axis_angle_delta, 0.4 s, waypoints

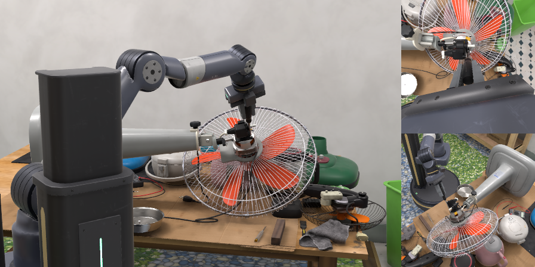R 204 -707 358, 39 -48 -79, -37 -87 34, 21. Camera -1120 415 683, 79 -57 -22, -58 -82 1

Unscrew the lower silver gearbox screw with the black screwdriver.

position: 0.3 -0.2 -0.3; rotation: -0.40 0.48 0.78 55.8; gripper: 0.0
